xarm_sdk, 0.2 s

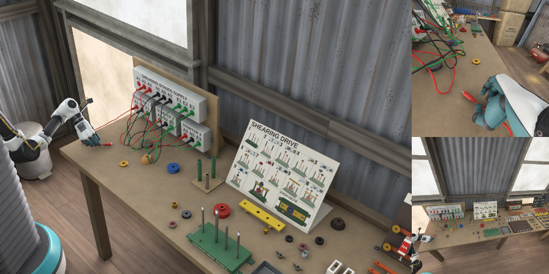R 319 -500 22, 29 -39 -87, -80 -61 0, 11, tips 18 29 106, 18 65 108, 7 44 74, -10 40 66, -21 39 60. Base. Camera -1132 -1449 1271, 77 22 -59, 28 -96 0
arm.set_servo_cartesian([319.5, -500.4, 21.8, 179.9, -29.0, -52.6])
arm.set_gripper_position(96)
arm.move_thumb(17.5, 28.7, 106.2)
arm.move_index(17.9, 65.5, 108.0)
arm.move_middle(6.5, 43.6, 74.0)
arm.move_ring(-9.8, 40.1, 66.2)
arm.move_little(-21.4, 38.8, 59.8)
base.move(0.0, 0.0, 0.0)

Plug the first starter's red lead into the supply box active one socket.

arm.set_servo_cartesian([322.4, -507.2, 18.9, 180.0, -29.0, -54.4])
arm.set_gripper_position(97)
arm.move_thumb(17.5, 28.5, 106.2)
arm.move_middle(6.5, 43.6, 74.1)
arm.move_ring(-9.8, 40.1, 66.4)
arm.move_little(-21.2, 38.8, 59.8)
base.move(0.1, 0.0, 0.0)
